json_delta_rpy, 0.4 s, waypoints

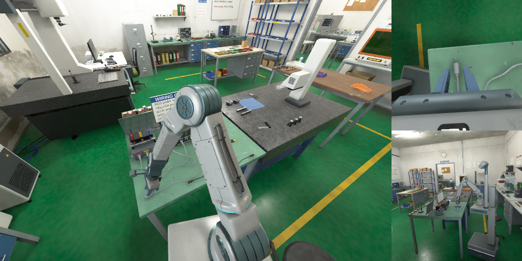R 350 326 60, -12 39 -91, 96 29 0, 28. Base. Head -10 42. Camera 6 136 748, 73 -13 -67, -17 -98 0

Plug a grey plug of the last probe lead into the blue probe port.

{"arm": {"position": {"x": -4.0, "y": 2.8, "z": -45.8}, "rotation": {"roll": 0.0, "pitch": -0.1, "yaw": -0.1}}, "base": {"forward": -0.1, "left": 0.0, "turn_left": 0.0}}
